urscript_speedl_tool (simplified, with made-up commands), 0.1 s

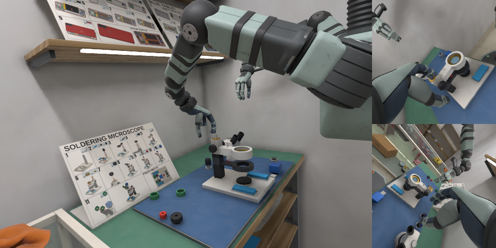R 268 75 974, 0 100 -1, -72 0 -70, 42, tips 13 12 104, 20 67 105, 6 67 105, -8 34 55. L 59 178 773, 8 99 -9, -79 1 -62, 55, tips 13 -5 105, 20 -72 105, 5 -74 105, -8 -34 55. Base. Camera 420, -2 18 98, 99 11 0

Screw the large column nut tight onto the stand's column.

right: speedl(in_tool([-0.003, 0.006, 0.001, 0.00, 0.00, 0.00]), a=5)
right: rq_move(122)
right: set_thumb([0.000, 0.000, 0.000])
right: set_index([0.000, 0.000, 0.000])
right: set_middle([0.000, 0.000, 0.000])
right: set_ring([0.000, 0.000, 0.000])
left: speedl(in_tool([0.044, 0.192, 0.094, 0.01, -0.09, -0.11]), a=5)
left: rq_move(96)
left: set_thumb([0.000, -0.021, 0.001])
left: set_index([0.000, 0.000, 0.000])
left: set_middle([0.000, 0.000, 0.000])
left: set_ring([0.000, 0.000, 0.000])
set_base([0.000, 0.000, 0.00])
